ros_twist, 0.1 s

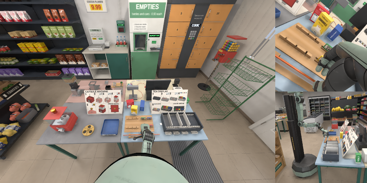R 497 -9 64, 1 -1 -100, 99 11 0, 24, tips 19 34 149, 30 77 150, 8 78 150, -13 48 80. Base. Head 6 43. Camera 112 8 975, 73 7 -68, 10 -100 0

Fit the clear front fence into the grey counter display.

twist: {linear: {x: 0.000, y: 0.000, z: 0.000}, angular: {x: 0.00, y: 0.00, z: 0.00}}
gripper: {position: 0.024}
thumb: {thumb_x: 0.000, thumb_y: 0.000, thumb_z: 0.000}
index: {index_x: 0.000, index_y: 0.000, index_z: 0.000}
middle: {middle_x: 0.000, middle_y: 0.000, middle_z: 0.000}
ring: {ring_x: 0.000, ring_y: 0.000, ring_z: 0.000}
cmd_vel: {linear: {x: 0.000, y: 0.000}, angular: {z: 0.00}}
head: {pan: 0.00, tilt: 0.00}
